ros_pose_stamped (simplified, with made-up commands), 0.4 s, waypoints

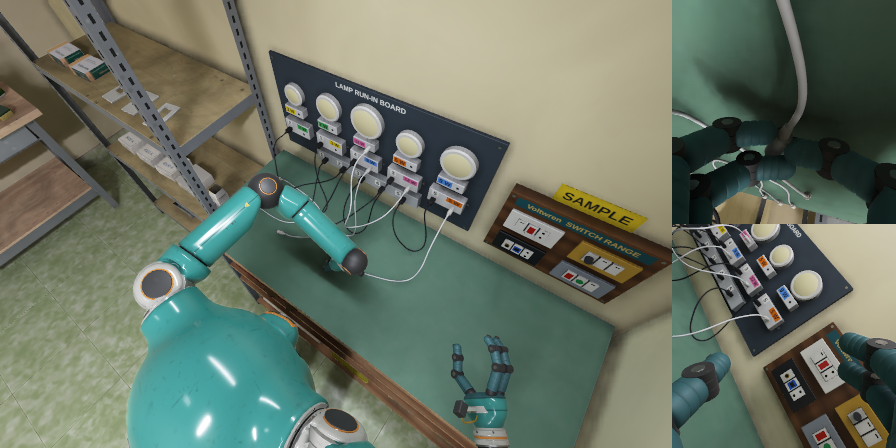R 381 -367 259, 80 60 7, 27 -46 85, 79, tips 0 -48 146, 12 47 147, -12 48 147. L 471 109 18, 22 56 -80, -97 8 -21, 0, tips 0 9 129, 12 -12 131, -12 1 127. Base. Camera 93 -286 1024, 40 39 -83, 61 -79 -7
right_pose: {position: {x: 0.3807, y: -0.3670, z: 0.2588}, orientation: {x: 0.460, y: 0.503, z: 0.718, w: 0.137}}
right_gripper: {position: 0.0789}
right_thumb: {thumb_x: 0.0000, thumb_y: -0.0484, thumb_z: 0.1458}
right_index: {index_x: 0.0115, index_y: 0.0475, index_z: 0.1468}
right_middle: {middle_x: -0.0115, middle_y: 0.0478, middle_z: 0.1465}
left_pose: {position: {x: 0.4708, y: 0.1089, z: 0.0181}, orientation: {x: -0.666, y: 0.675, z: 0.129, w: 0.288}}
left_gripper: {position: 0.0000}
left_thumb: {thumb_x: 0.0000, thumb_y: 0.0088, thumb_z: 0.1285}
left_index: {index_x: 0.0115, index_y: -0.0122, index_z: 0.1307}
left_middle: {middle_x: -0.0115, middle_y: 0.0005, middle_z: 0.1272}
base: {forward: 0.0000, left: 0.0000, turn_left: 0.000}

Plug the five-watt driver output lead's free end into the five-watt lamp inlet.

right_pose: {position: {x: 0.3804, y: -0.3667, z: 0.2583}, orientation: {x: 0.459, y: 0.504, z: 0.719, w: 0.138}}
right_gripper: {position: 0.0795}
right_thumb: {thumb_x: 0.0000, thumb_y: -0.0482, thumb_z: 0.1457}
right_index: {index_x: 0.0115, index_y: 0.0476, index_z: 0.1465}
right_middle: {middle_x: -0.0115, middle_y: 0.0474, middle_z: 0.1464}
left_pose: {position: {x: 0.4470, y: 0.0905, z: 0.0881}, orientation: {x: -0.640, y: 0.720, z: 0.079, w: 0.256}}
left_thumb: {thumb_x: 0.0000, thumb_y: 0.0018, thumb_z: 0.1235}
left_index: {index_x: 0.0115, index_y: -0.0012, index_z: 0.1257}
left_middle: {middle_x: -0.0115, middle_y: 0.0025, middle_z: 0.1261}
base: {forward: -0.0006, left: 0.0000, turn_left: 0.000}
